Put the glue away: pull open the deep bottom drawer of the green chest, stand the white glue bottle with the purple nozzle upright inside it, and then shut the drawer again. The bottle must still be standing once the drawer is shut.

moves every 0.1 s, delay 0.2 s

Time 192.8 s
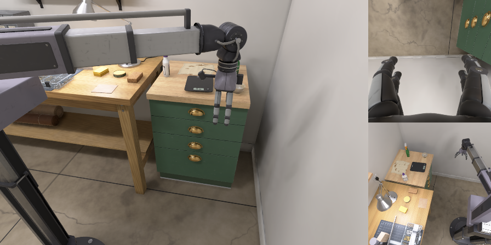C536 R535602409500600500519500598126t518426647i518574647m482574647r482426647e511540403

hold
R499500505502500500500t500506500i500494500m500494500r500506500
R499500513505500499500t500512500i500489500m500489500r500511500
R498499522508500498500i500489500m500489500r500511500
R496498530511500498500t500509499i500489499m500489499r500511499
R495496537514500497500t500506500i500489500m500489500r500511500
R495493544517500497500t500505500i500489500m500489500r500511500
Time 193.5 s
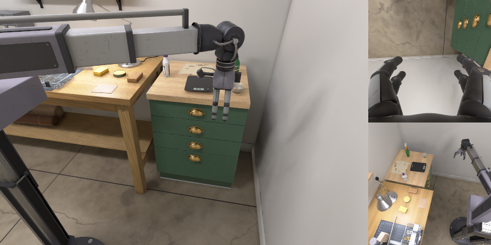C536 R534601419502599512519488598106t518439647i518561647m482561647r482439647e509540405

R494490549519500496500t500506500i500489500m500489500r500511500
R494486551520500496500t500507500i500496500m500496500r500504500
R493482552521500496500t500508500i500496500m500496500r500504500
R493478552522500496500t500503500i500499500m500499500r500501500
R492475550522500496500t500507501i500482499m500482499r500518499
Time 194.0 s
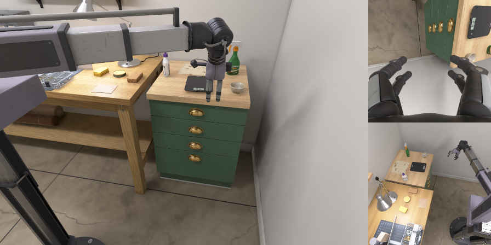C536 R531595446509589545517454587084t518449647i518549647m482549647r482451647e502540411

R491472548522500496500t500499500i500498500m500498500r500502500
R491468546522500495500t500501500i500498500m500498500r500502500
R491466543522500495500t500501499i500507500m500507500r500493500
R490462542523499495500
R490460538523500496500
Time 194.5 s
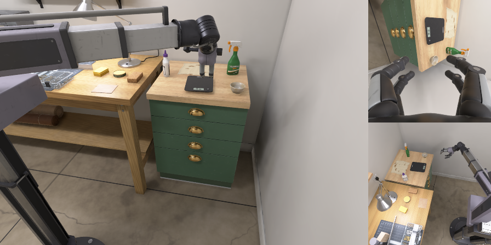C536 R526578474515562577512422561075t518452647i518544647m482544647r482456647e494540417

R489458535523500496500
R488458531522500495500
R488460525520500496500
R489462521519500496500
R490467516516499497500
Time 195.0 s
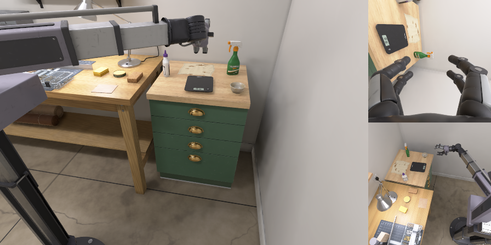C536 R520556492519525595505403525076t518454646i518546647m482546647r482454647e486540423

R492472511514499497500
R493477508511500498500
R495483506508500498500
R497490503505500499500
R499495501
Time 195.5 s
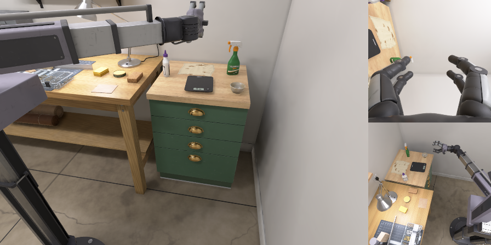C536 R516541498519502598500400502076t518454646i518546647m482546647r482454647e482540427

hold
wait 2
R500501500
R500503500e500503500
R500507500e500507500
R500511500e500511500
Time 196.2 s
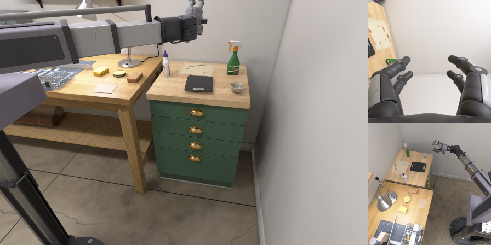C536 R515541499519500598500400500076t518454646i518546647m482546647r482454647e482540427

R500513500e500514500
R500516500e500516500
R500519500e500519500
R500523500e500520500
R500525500e500521500
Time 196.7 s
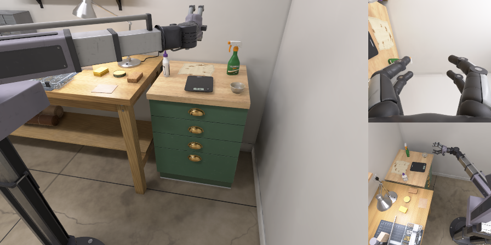C536 R515549499519500598500400500076t518454646i518546647m482546647r482454647e482549427

R500527500e500522500
R500527500e500522500
R500525500e500522500
R500525500e500522500
R500525500e500521500
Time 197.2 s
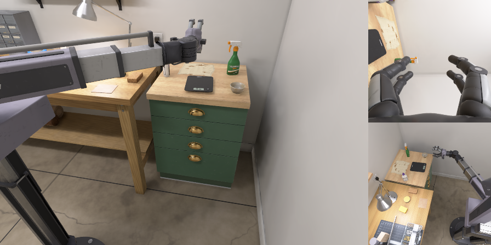C536 R515562499519502598501400502076t518454646i518546647m482546647r482454647e482561427

R500524500e500522500
R500523500e500522500
R500524500e500522500
R500524500e500522500
R500525500e500522500
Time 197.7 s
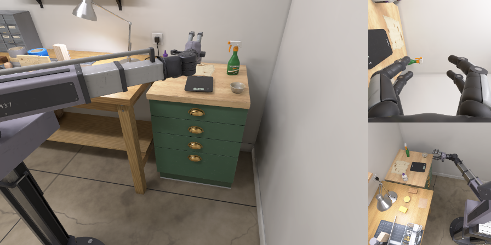C536 R515574499519502598501400502076t518454646i518546647m482546647r482454647e482573427

R500524500e500521500
R500524500e500521500
R500525500e500521500
R500524500e500522500
R500524500e500522500
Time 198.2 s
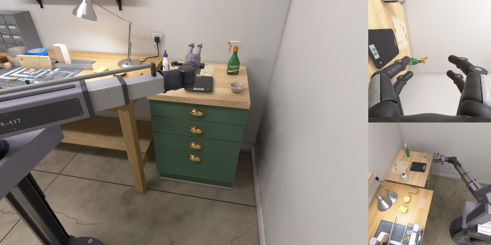C536 R515587499519502598501400502076t518454646i518546647m482546647r482454647e482586427

R500524500e500522500
R500525500e500521500
R500525500e500522500
R500525500e500522500
R500525500e500522500
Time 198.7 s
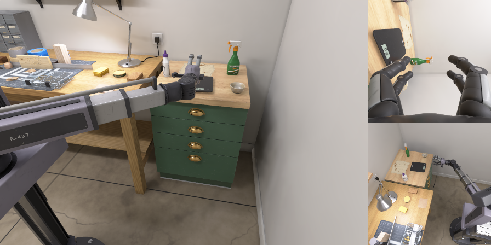C536 R515600499519502598501400502076t518454646i518546647m482546647r482454647e482598427

R500524500e500522500
R500523500e500521500
R500523500e500521500
R500525500e500522500
R500525500e500522500
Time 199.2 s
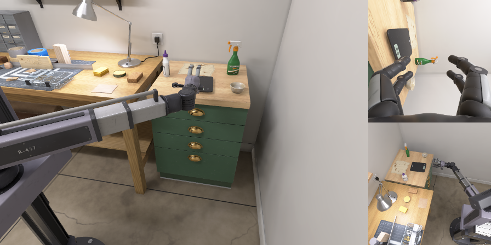C536 R515612499519502598501400502076t518454646i518546647m482546647r482454647e482611427

R500524500e500521500
R500524500e500522500
R500524500e500521500
R500525500e500522500
R500524500e500521500
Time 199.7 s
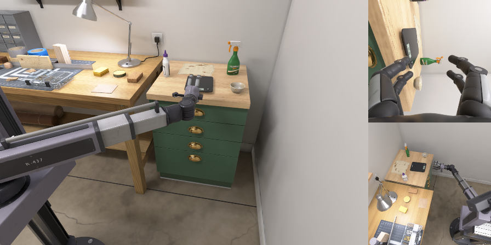C536 R515625499519502598501400502076t518454646i518546647m482546647r482454647e482623427

R500524500e500522500
R500522500e500522500
R500519500e500522500
R500516500e500518500
R500512500e500513500
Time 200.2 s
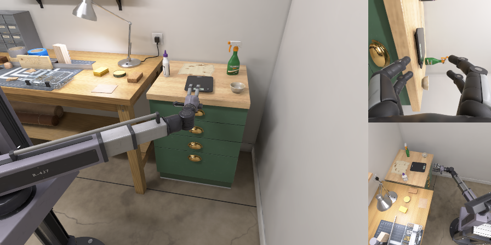C536 R515636499519501598500400500076t518454646i518546647m482546647r482454647e482636427

R500507500e500508500
R500504500e500505500
hold
hold
hold
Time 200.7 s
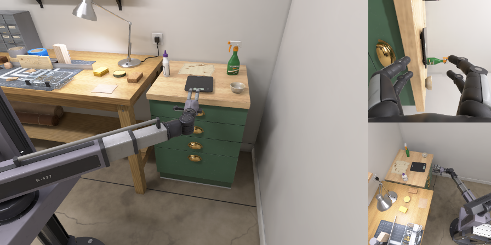C536 R515640499519500598500400500076t518454646i518546647m482546647r482454647e482640427

R500501500
R500504500e500504500
R500507500e500508500
R500511500e500511500
R500514500e500514500
R500517500e500517500
R500519500e500519500
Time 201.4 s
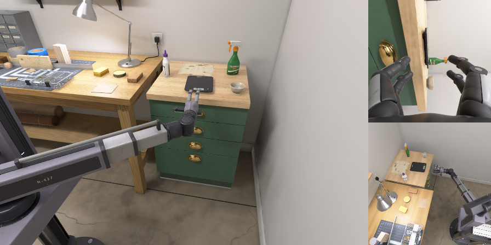C536 R515644499519500598500400500076t518454646i518546647m482546647r482454647e482645427

R500523500e500521500
R500525500e500521500
R500528500e500522500
R500526500e500521500
R500525500e500522500
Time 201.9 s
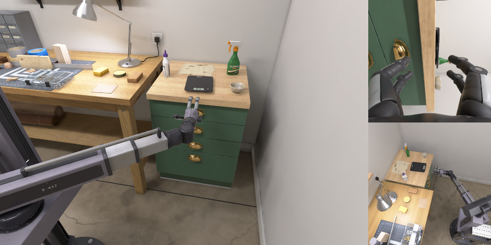C536 R515656499519501598500400501076t518454646i518546647m482546647r482454647e482656427

R500525500e500522500
R500524500e500521500
R500525500e500522500
R500525500e501522500
R500524500e500522500
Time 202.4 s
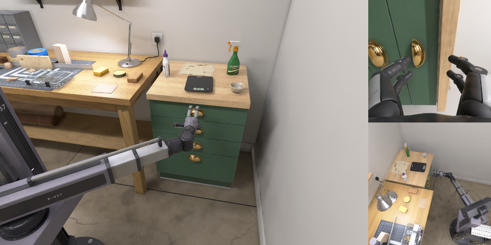C536 R515669499519502598501400502076t518454646i518546647m482546647r482454647e482669427

R500524500e500522500
R500524500e500522500
R500525500e501522500
R500523500e501521500
R500524500e501522500
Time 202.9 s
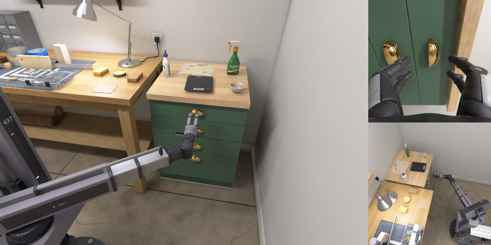C536 R515681499519502598501400502076t518454646i518546647m482546647r482454647e482681427

R500525500e500522500
R500525500e500521500
R500525500e500522500
R500523500e501521500
R500523500e501521500
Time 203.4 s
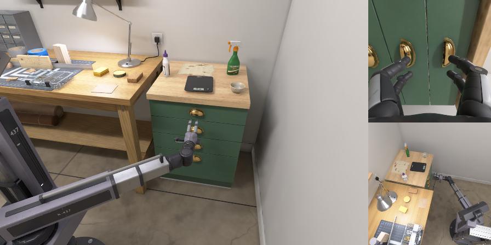C536 R515694499519502598501400502076t518454646i518546647m482546647r482454647e482694427

R500524500e501522500
R500524500e501522500
R500524500e501522500
R500525500e501522500
R500525500e500522500
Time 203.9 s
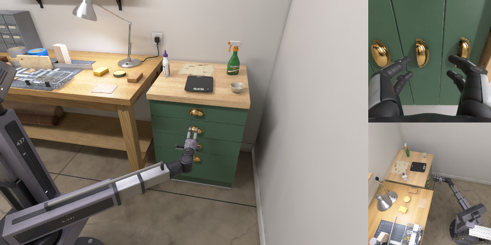C536 R515706499519502598501400502076t518454646i518546647m482546647r482454647e482706427

R500525500e500521500
R500525500e501522500
R500524500e501522500
R500523500e501522500
R500523500e501521500
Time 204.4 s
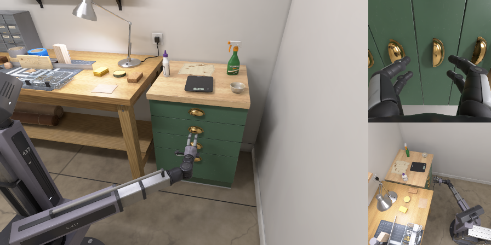C536 R515719499519502598501400502076t518454646i518546647m482546647r482454647e482719427

R500525500e500521500
R500525500e500522500
R500523500e501521500
R500522500e501522500
R500519500e501522500
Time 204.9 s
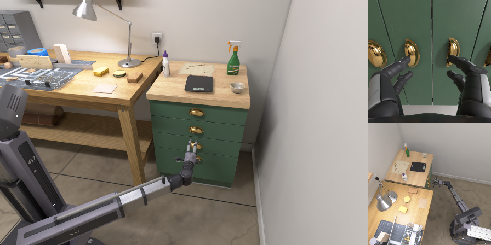C536 R515731499519502598501400502076t518454646i518546647m482546647r482454647e482731427

R500515500e501518500
R500511500e501512500
R500507500e500508500
R500504500e500505500
hold
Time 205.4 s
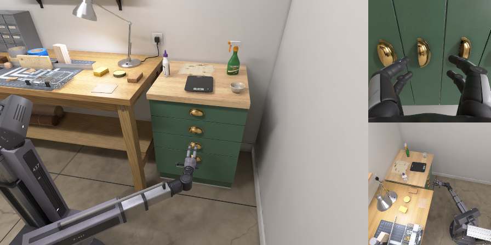C536 R515739499519500598500400500076t518454646i518546647m482546647r482454647e482740427

hold
hold
R500503500e501503500
R500509500e501509500
R500516500e501516500
R500522500e501520500
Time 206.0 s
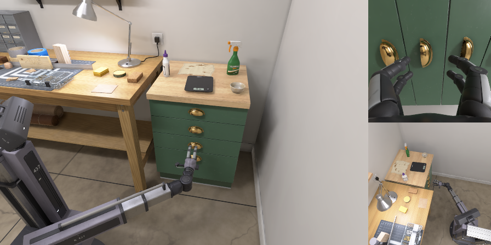C536 R515742499519500598500400500076t518454646i518546647m482546647r482454647e482742427

R500527500e501522500
R500528500e501522500
R500525500e501521500
R500524500e501522500
R500524500e501521500
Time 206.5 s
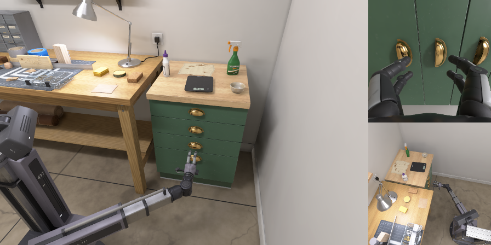C536 R515755499519502598501400502076t518454646i518546647m482546647r482454647e482754427

R500524500e501521500
R500524500e501522500
R500523500e501521500
R500523500e501522500
R500519500e501522500
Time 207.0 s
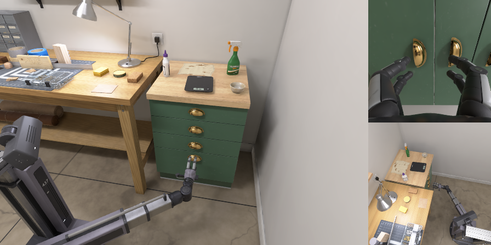C536 R515767499519502598501400502076t518454646i518546647m482546647r482454647e482766427

R500512500e501515500
hold
hold
R502499509t500502500i500499500m500499500r500501500
R504500519t500506500i500495500m500495500r500505500
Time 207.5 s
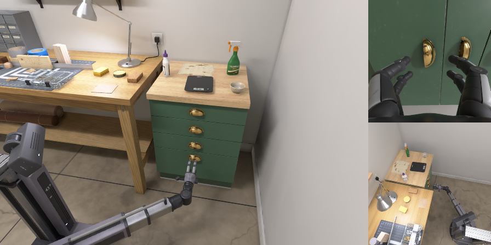C536 R515773499519500598500400500076t518454646i518546647m482546647r482454647e482772427

R506500527
R506500529t500505500i500495500m500495500r500505500
R505500527t500505500i500495500m500495500r500505500
R505500523t500505500i500495500m500495500r500505500
R504500517t500505500i500495500m500495500r500505500
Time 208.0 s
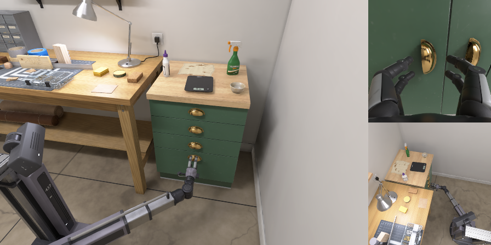C536 R518773512519500598500400500064t518461646i518541647m482541647r482459647e485772439

R502500511t500505500i500495500m500495500r500505500
R501500506t500505500i500495500m500495500r500505500
R500500502t500505500i500495500m500495500r500505500
Rt500505500i500495500m500495500r500505500
Rt500505500i500495500m500495500r500505500
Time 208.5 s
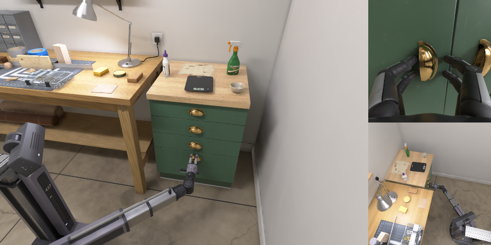C536 R519773518519500598500400500049t518468646i518534647m482534647r482466647e486772444

Rt500505500i500495500m500495500r500505500
Rt500505500i500495500m500495500r500505500
Rt500504500i500495500m500495500r500505500
Rt500504500i500495500m500495500r500505500
Rt500504500i500495500m500495500r500505500
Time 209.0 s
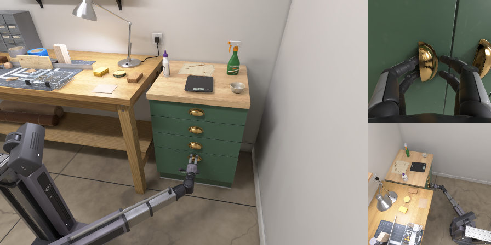C536 R519773518519500598500400500034t518476646i518527647m482527647r482473647e486772444

Rt500504500i500495500m500495500r500505500
Rt500504500i500495500m500495500r500505500
Rt500499500i500495500m500495500r500505500
Rt500499500i500495500m500495500r500505500
Ri500495500m500495500r500505500
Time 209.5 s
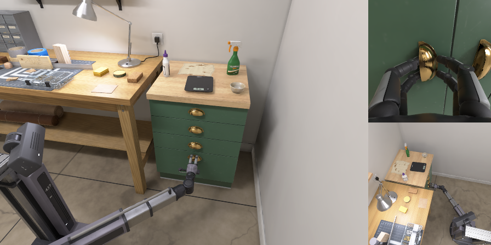C536 R519773518519500598500400500023t518480647i518520647m482520647r482480647e486772444

Ri500495500m500495500r500505500
Ri500495500m500495500r500505500
Ri500495500m500495500r500505500
Rt500501500i500498499m500498499r500502499
Rt500514495i500480490m500480490r500520490
Rt500527487i500464477m500464477r500537477
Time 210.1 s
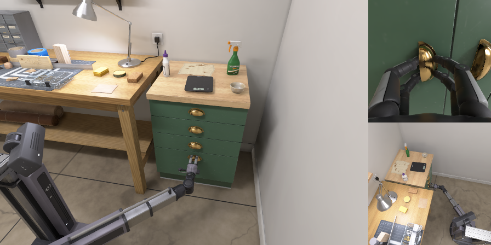C536 R519773518519500598500400500018t518479647i518513647m482514647r482486647e486772444

Rt500534480i500455464m500455464r500545465
Rt500530482i500458467m500458467r500539471
R499501492t500529483i500459468m500459468r500537473
R497501486i500459469m500459469r500537474
R496501479r500538472
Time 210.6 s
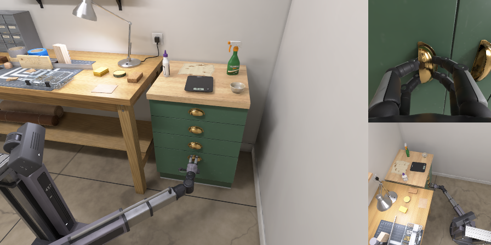C536 R519772518519499598500400500007t518485644i518509644m482509644r482493643e486772445

R495501474
R494501469
R493501464
R492501458
R491501454
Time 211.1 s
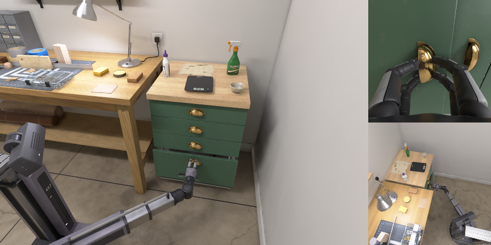C536 R517772505519499598500400499007t518485644i518509644m482508644r482493643e483772433

R491501450
R490501449
R490501449
R490501450
R490501450
